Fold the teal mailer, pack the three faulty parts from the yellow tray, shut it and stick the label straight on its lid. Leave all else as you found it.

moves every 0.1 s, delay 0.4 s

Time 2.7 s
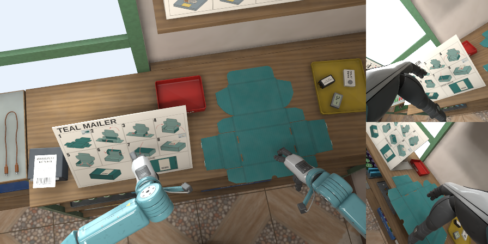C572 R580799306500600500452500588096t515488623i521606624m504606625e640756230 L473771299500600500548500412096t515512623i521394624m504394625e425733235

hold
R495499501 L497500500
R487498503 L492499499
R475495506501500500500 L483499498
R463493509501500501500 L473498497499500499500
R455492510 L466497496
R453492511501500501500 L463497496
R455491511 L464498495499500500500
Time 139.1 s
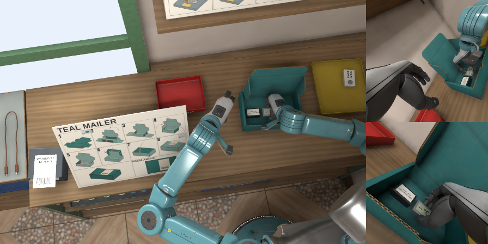C572 R580841371500600500493500600029t515526624i521570625m505570625e654796329 L533800358515594531459534416047t515484624i521422625m504422625e478795270

Rt500497500i500503500m500503500
hold
Rt500497500m500502500
Rt500497500
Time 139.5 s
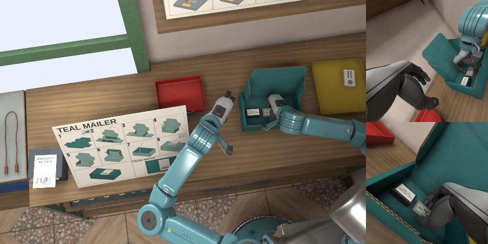C572 R580842371500600500494500600033t515524624i521572625m504572625e654796329 L533800358515594531459534416047t515484624i521422625m504422625e478795270

Rt500495500i500503500m500503500
Rt500495500
hold
hold
R500495500502500500500
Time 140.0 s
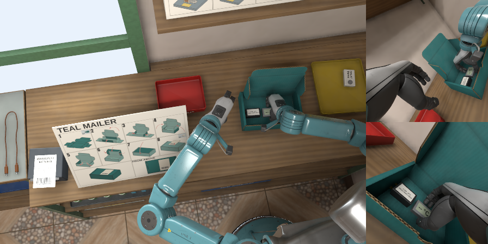C572 R580842371500600500494500600039t515521624i521575625m504575625e654796329 L533800358515594531459534416047t515484624i521422625m504422625e478795270

R500485498505500500500
R500473496511500501500
R501461493517500501500e507488505
R505462489518500501500e509488505
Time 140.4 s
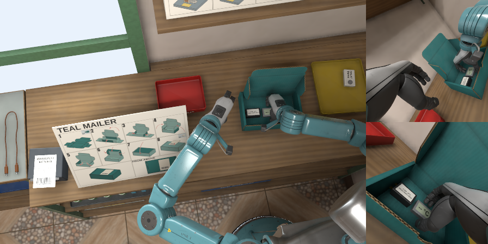C572 R580842371500600500494500600046t515516624i521577625m504578625e654796329 L533800358515594531459534416047t515484624i521422625m504422625e478795270

R513474487514500501500
R523486484510500501500
R535487478511500500500
R544486478510500500500
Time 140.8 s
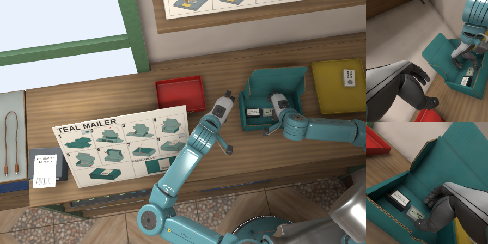C572 R581834371499599512494488599047t515516624i521577625m504578625e656793330 L533800358515594531459534416047t515484624i521422625m504422625e478795270

R550490484507501500500e546496494
R552495493503502500500t500499500i500501500e550493491
R551497501500502500500e551492487
R547498509497502500500t500497500i500503500m500503500e548490485
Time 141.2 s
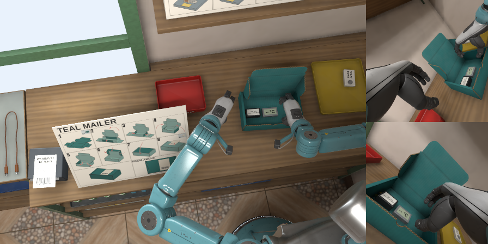C572 R590822364497594534494466594047t515516624i521577625m504578625e666792330 L533800359515594531459534416047t515484624i521422625m504422625e478795270

R540498517495502500500e540488485
R533499525493503500500t500495500i500504500m500505500e531487487
R529499530493503500500i500504500e523487490
R527499531492503500500t500496500i500504500m500504500
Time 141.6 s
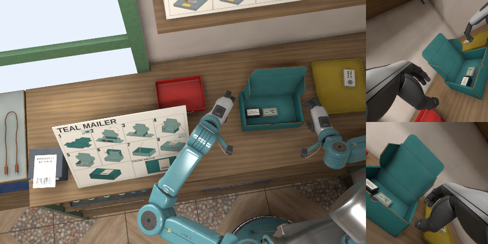C572 R611818360497591541496459591048t515516624i521578625m504578625e686790326 L533800358515594531459534416047t515484624i521422625m504422625e478795270

R527499532492503500500t500496500i500504500m500504500
R527499532493503500500t500496500i500504500
R527499532493503500500t500495500i500505500m500504500
R527499532492503500500i500503500
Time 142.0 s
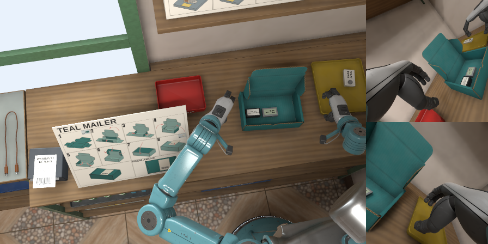C572 R626818369498595533499467595056t515511624i521582625m504583625e700785320 L533800358515594531459534416047t515484624i521422625m504422625e478795270

R527499532492503500500t500495500i500505500m500505500
R527499531493503500500i500503500
R527499531493503500500t500495500i500505500m500506500e497491504
R527500531493503500500m500503500
